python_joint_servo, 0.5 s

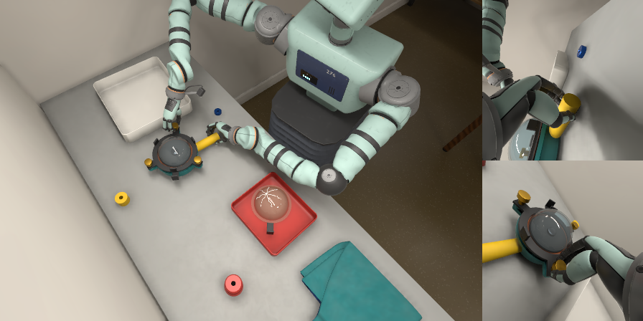R joints 74 95 -77 121 74 -50 65, 493 -322 86, -2 0 -100, 99 17 -2, 18, tips 13 25 104, 18 56 105, 3 56 105. L joints 79 18 -84 93 37 -26 22, 411 -214 23, 36 -39 -84, 19 92 -35, 25, tips 12 -20 104, 17 -58 105, 2 -58 105. Torso joints 197. Base. Camera 816 268 979, -37 -31 -88, -66 75 1
right.servo_j([1.283, 1.650, -1.344, 2.119, 1.290, -0.865, 1.133])
right.gripper.move(0.018)
right.move_thumb(0.013, 0.025, 0.104)
right.move_index(0.018, 0.056, 0.105)
right.move_middle(0.003, 0.056, 0.105)
left.servo_j([1.386, 0.306, -1.472, 1.631, 0.643, -0.455, 0.389])
left.gripper.move(0.025)
left.move_thumb(0.012, -0.020, 0.104)
left.move_index(0.017, -0.058, 0.105)
left.move_middle(0.002, -0.058, 0.105)
torso.move(0.197)
base.move(0.000, 0.000, 0.000)

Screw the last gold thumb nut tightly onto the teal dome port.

right.servo_j([1.441, 1.372, -1.412, 2.108, 1.552, -1.908, 2.658])
right.gripper.move(0.004)
right.move_thumb(0.014, 0.040, 0.100)
right.move_index(0.017, 0.044, 0.102)
right.move_middle(0.004, 0.050, 0.103)
left.servo_j([1.381, 0.304, -1.466, 1.632, 0.642, -0.467, 0.397])
left.gripper.move(0.010)
left.move_thumb(0.023, -0.072, 0.067)
left.move_index(0.018, -0.019, 0.082)
left.move_middle(0.005, -0.033, 0.092)
